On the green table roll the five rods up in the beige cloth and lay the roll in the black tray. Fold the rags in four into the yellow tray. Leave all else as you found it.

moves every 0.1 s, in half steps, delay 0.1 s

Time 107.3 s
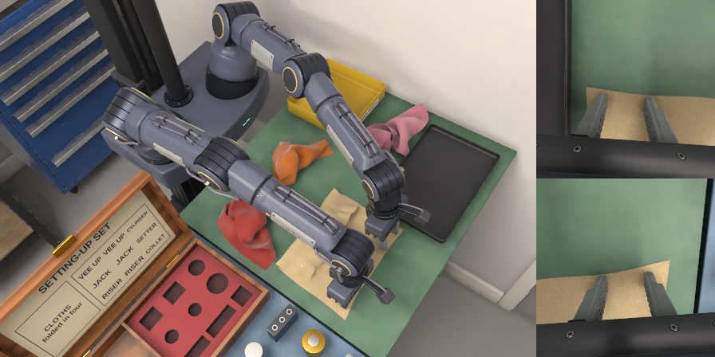C557 R515775345502600498438500422042e452702392 L542775379514598489438500421042e497705454

hold
R498502504500500500495 L498502504500500500495
hold
hold
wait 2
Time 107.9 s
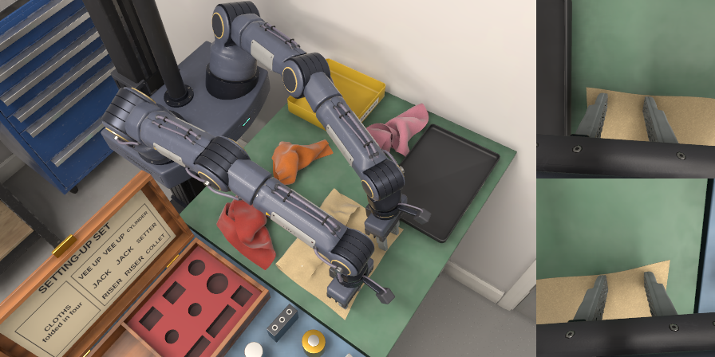C557 R515775345502600498438500422038e452702392 L542775379514598489438500421037e497705454

hold
R498502504500500500495 L498502504500500500496
L497502502
R499502503500500500496 L497502502500500500495
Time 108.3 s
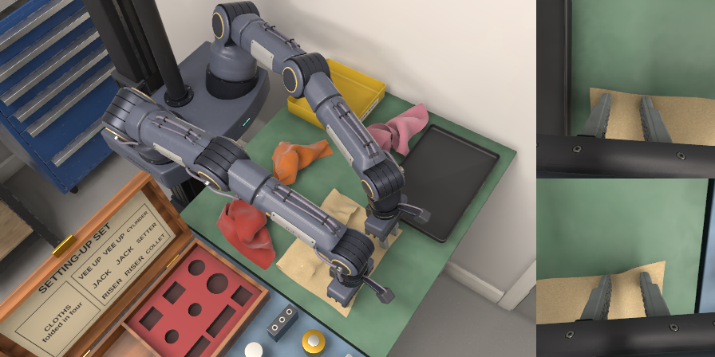C557 R515775345502600498438500422033e452702392 L542775379514598489438500421033e497705454

hold
R499502505 L495502503
hold
R498502504500500500496 L497502502500500500496
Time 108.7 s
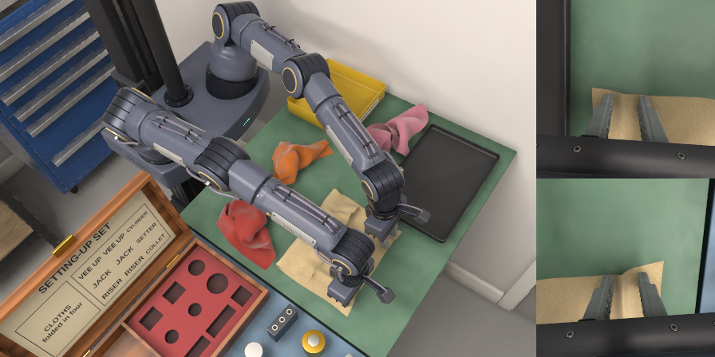C557 R516775345502600498438500422029e452702392 L542775379514598489438500421029e497705454

R499502503 L497502502
hold
R498502504
hold
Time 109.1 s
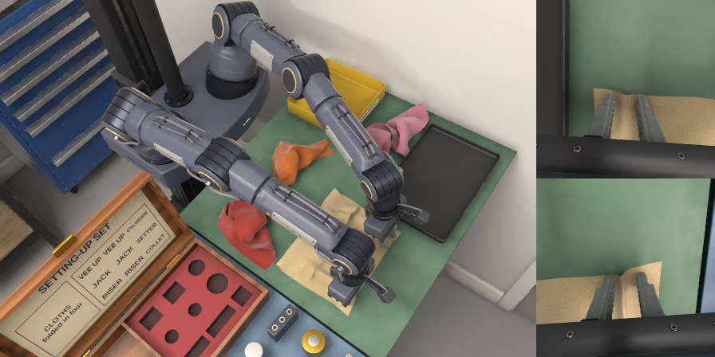C557 R516775345502600498438500422025e452703392 L542775379514598489438500421025e496706454

R498502504500500500495 L497502502500500500496
hold
R498502504
hold
R498502504500500500496 L497502502500500500495
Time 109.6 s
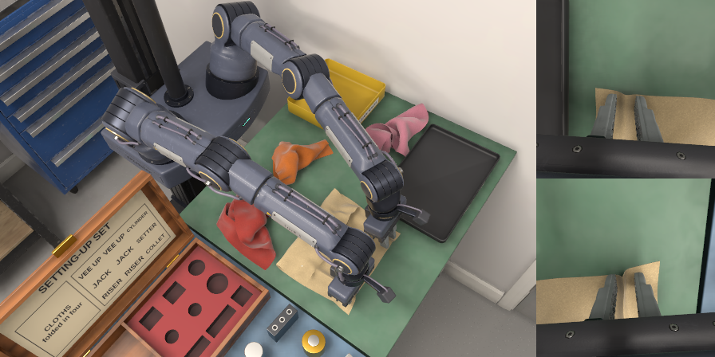C557 R516775345502600499438500422020e452702392 L542775379514598489438500421021e496706454

R499502505
L498502504
hold
R498502501500500500495 L498502504500500500496
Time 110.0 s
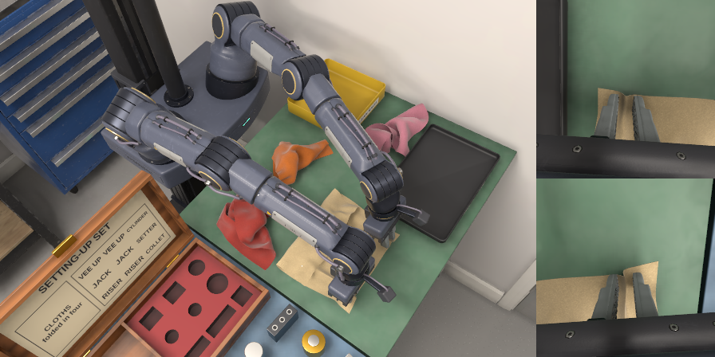C557 R516775346502600499438500422016e452702392 L541775378514598489438500421016e496706454

R499502503
L498502504
hold
R497502502498500501497 L498502504500500500496
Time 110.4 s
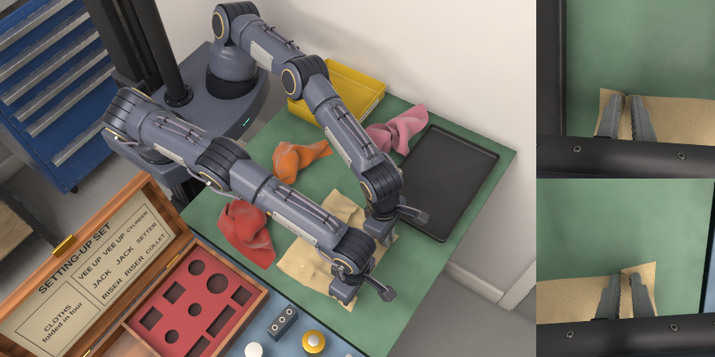C557 R516775346502600499438501422012e452703392 L541775378514598489438500421012e496706454

R497502502498500501497
hold
hold
R497502502500500500496 L499502505502500499497
hold
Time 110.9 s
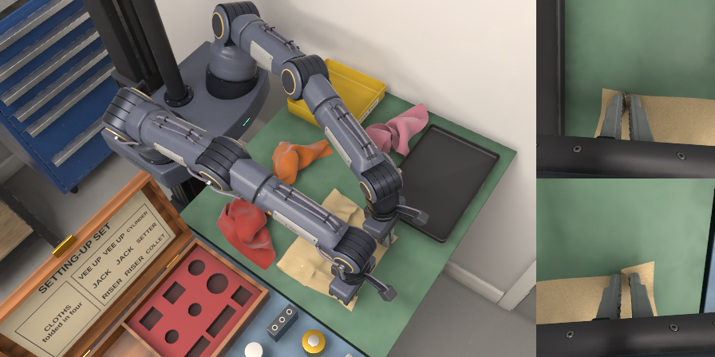C557 R517775346502600499438501422008e453702393 L541775378514598488438499421003e496706453

R496506500498500501500 L500502504502500499505
hold
L500502504500500500495
hold
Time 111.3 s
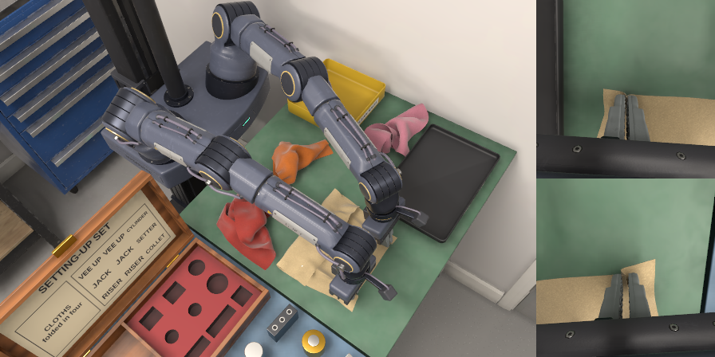C557 R517775346503600499438501422007e453702393 L541775378514598489438500421002e496707453

hold
R497506502
hold
hold
L499502505
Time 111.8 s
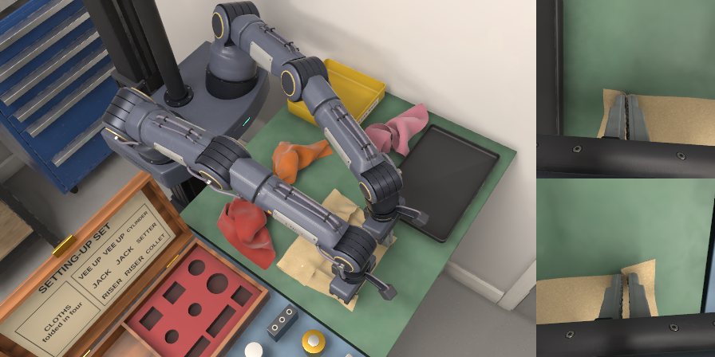C557 R517775346503600499438501422007e453702393 L541775378514598488438499421002e496707453

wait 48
R497504502 L499500505
hold
R496502505 L499498505
hold
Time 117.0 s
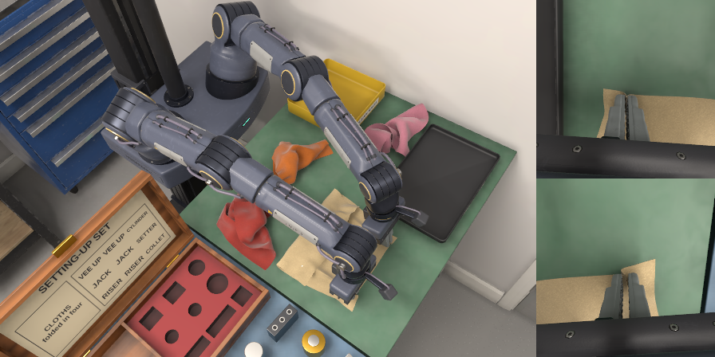C557 R517775347503600499438501422006e453702393 L540775378514598489438499421002e496706453

R496502505498500501490 L498496504
R497502502
hold
hold
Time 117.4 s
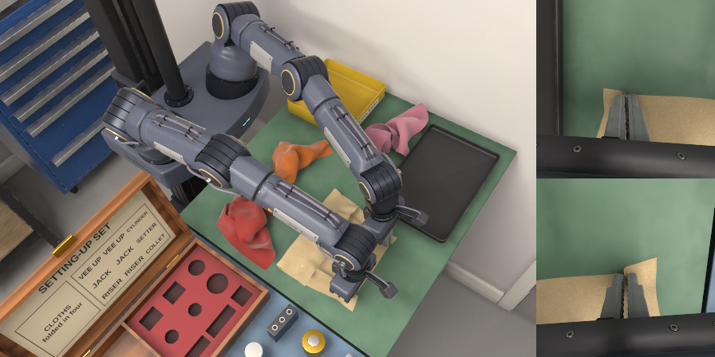C557 R517774347502600498438500422004e453701393 L540775378514598489438500421002e496706453

R496502500500500500500
hold
hold
R494498501 L499494505
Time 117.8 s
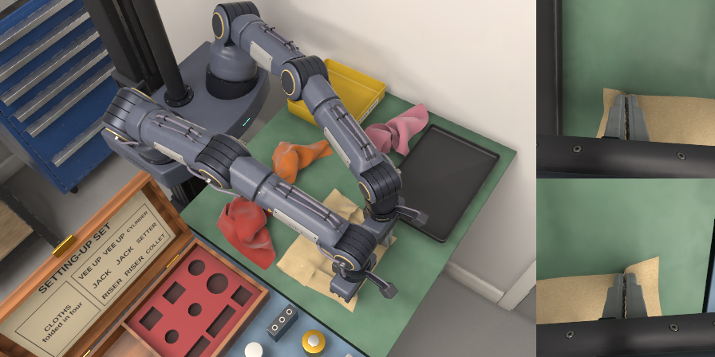C557 R517774347503600499438501422002e453701393 L540775378514598489438499421002e496706453

R493492504 L497488507
R491480508497500499500 L491478508
R487468510495500496500 L487470510
R485462514493500492500 L482462513
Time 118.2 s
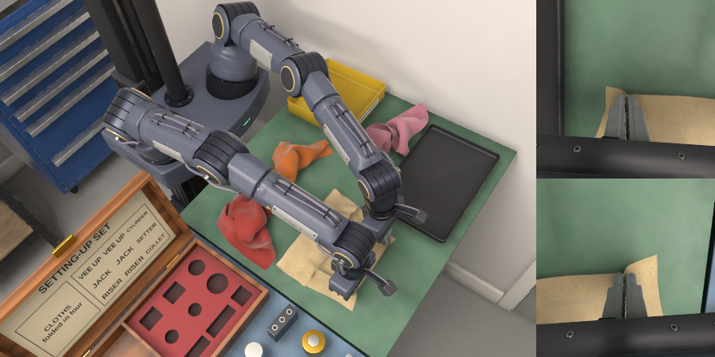C557 R516772348503600498438500422002e452698393 L539772378514598489438500421002e496704454

R483462518492500491500 L482464516
R481462519491500489500 L480464517
R478464518491500489500 L478464518
R476468519492500491500 L475466520
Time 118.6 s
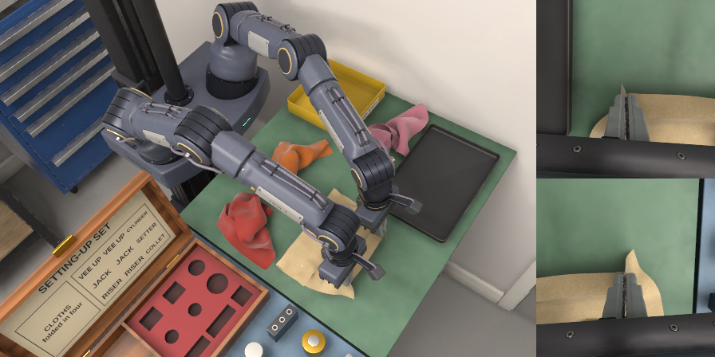C557 R513765351510599492438500422002e446682396 L536765380514598489438500421002e495693457

R473472521494500494500 L476472522
R472474524 L472476524
R471476525 L471478525
R471480525 L469480526
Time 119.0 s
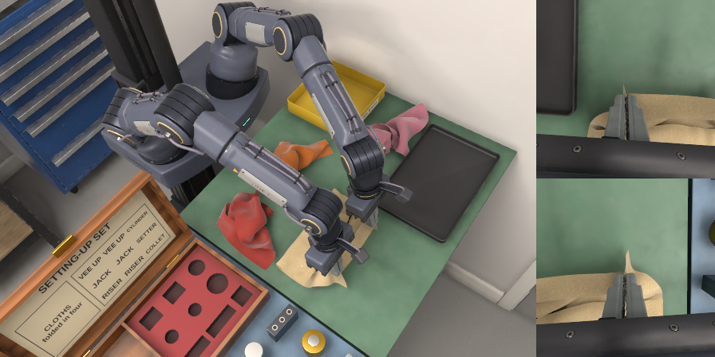C557 R508760355514598489438500422002e439670399 L531759384514598489438500421002e493682461

R469486526 L470484528
R467492527 L467490527
R465496528 L467496527
R467500527 L467502527
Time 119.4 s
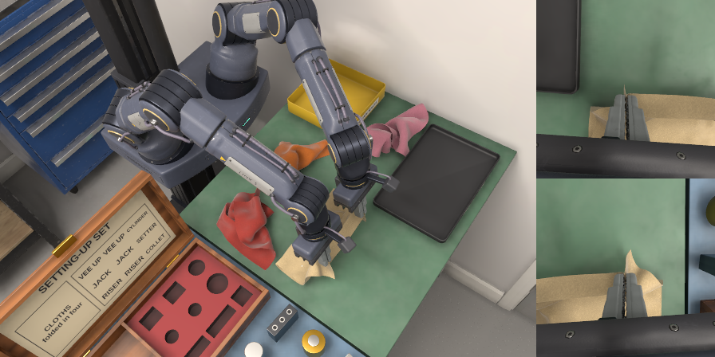C557 R502757360514598489438500422002e434663402 L524757389514598489438500421002e491673465

R467504527 L467504527
R467508527 L467508527
R471512525 L471514525
R472520524 L471520525
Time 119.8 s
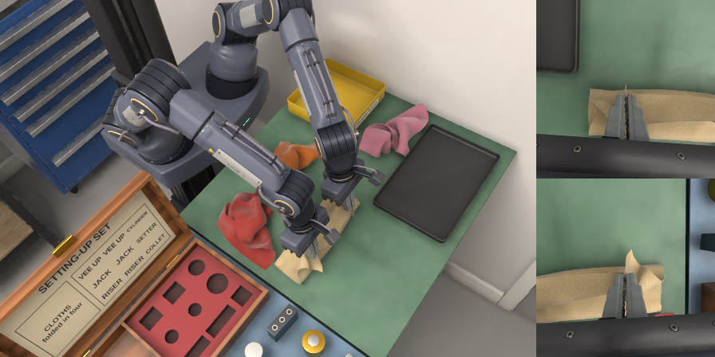C557 R495759366514598489438500422002e429658404 L517759395514598489438500421002e488667469

R472522524 L472522524
R474526523 L476524522
R475526520 L477526521
R480528517 L478528518
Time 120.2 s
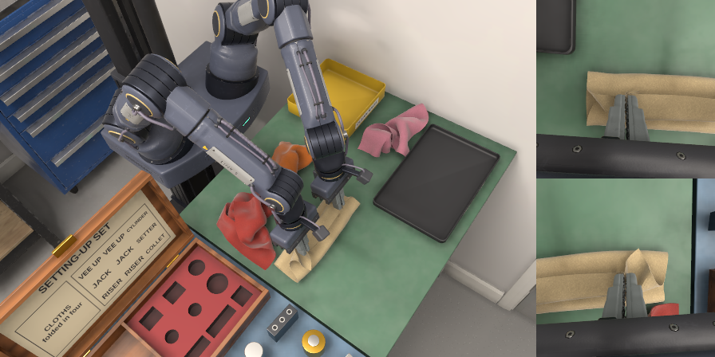C557 R489765370514598489438500422002e428656405 L512764399514598489438500421002e486665470

R482526516 L482526516
R485522514 L487522513
R491512508 L491514508
R496506505 L494506506
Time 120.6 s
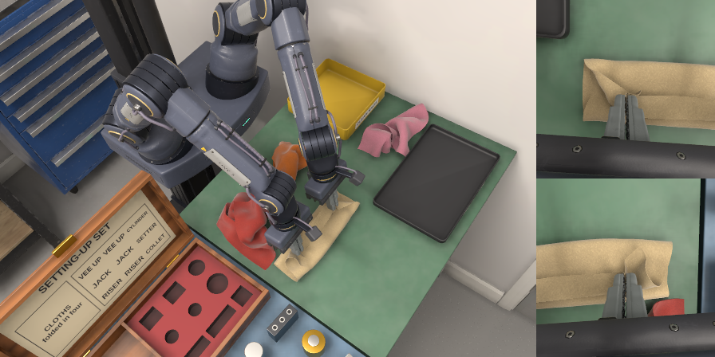C557 R487769372514598489438500422002e429656405 L510769401514598489438500421002e486665470

hold
hold
hold
hold
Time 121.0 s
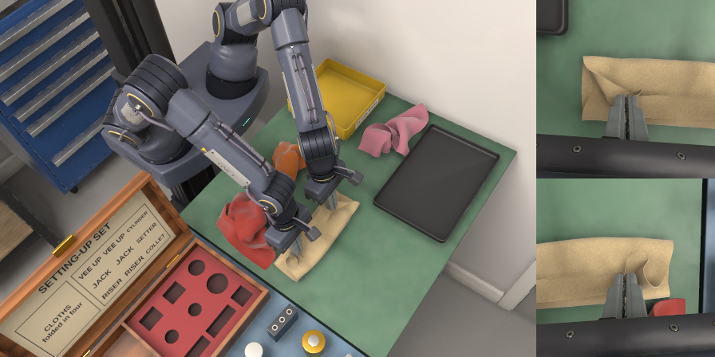C557 R487769372514598489438500422002e429657405 L509769402514598489438500421002e485665469

hold
L500500500
hold
hold
hold
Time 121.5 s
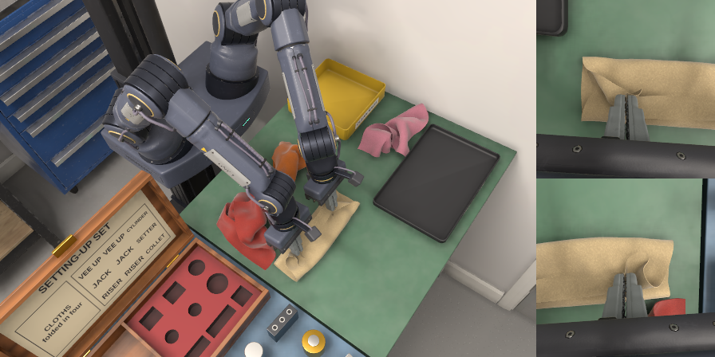C557 R487769372514598489438500422002e429657405 L509769401514598489438500421002e485665469

R496498505 L498498504
R494498506 L494500506
R491500508 L491500508
R489500509 L490500511
R487500510 L488500512
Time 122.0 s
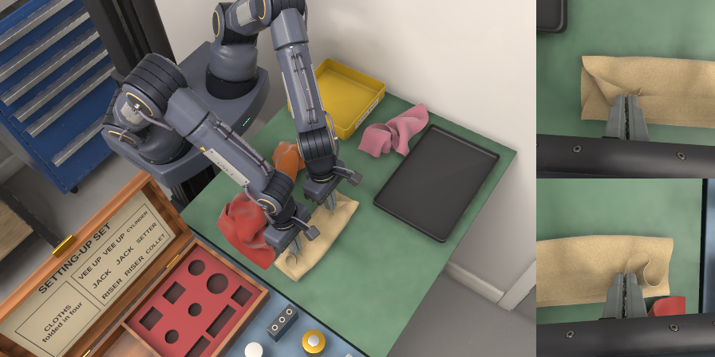C557 R485770373514598489438500422002e428656405 L508770402514598489438500421002e485664470

R487500510 L488502512
R489500509 L489500509
R492500507 L492500507
hold
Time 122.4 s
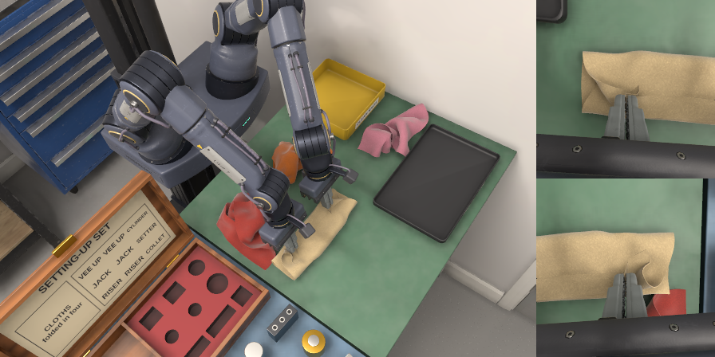C557 R484770374514598489438500422002e427655406 L506770404514598489438500421002e484663470

hold
hold
hold
R498500501500500500510 L498498504500500500510
hold
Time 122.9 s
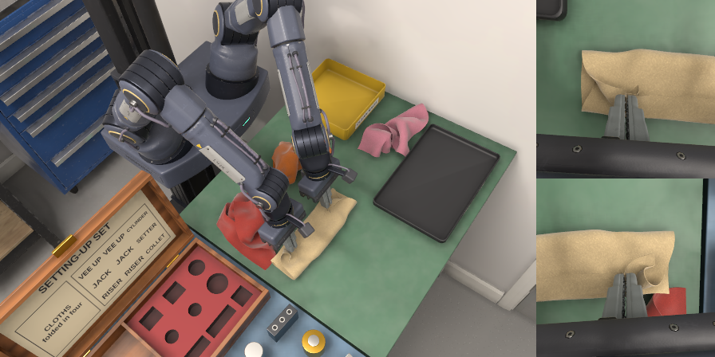C557 R483770375514598489438500422002e427655406 L506770404514598489438500421002e484663470

hold
hold
R499498503
hold
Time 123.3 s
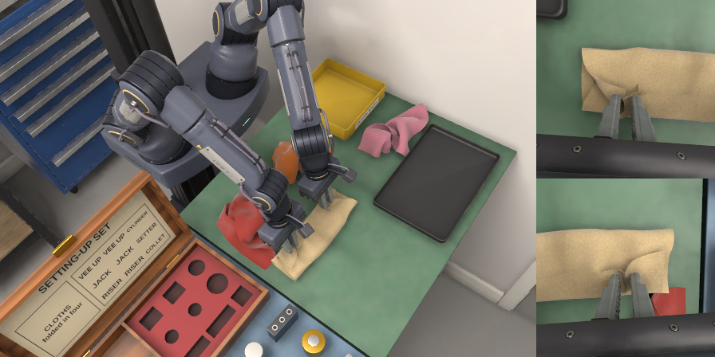C557 R483770375514598489438500422012e427655406 L506770404514598489438500421012e484663470

hold
hold
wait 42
R499498503500500500515 L500500500500500500515
hold
